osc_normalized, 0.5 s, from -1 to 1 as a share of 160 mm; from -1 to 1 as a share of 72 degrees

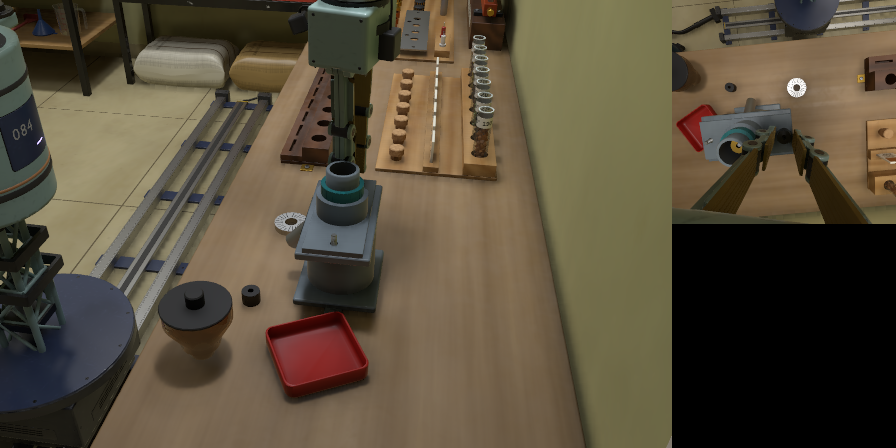R 830 -238 158, 0 0 -100, 22 98 0, 34. Camera 940 -1075 637, -13 81 -57, 99 16 1

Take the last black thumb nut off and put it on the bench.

[0.000, 0.000, 0.000, -0.001, 0.000, -0.614, 0.61]
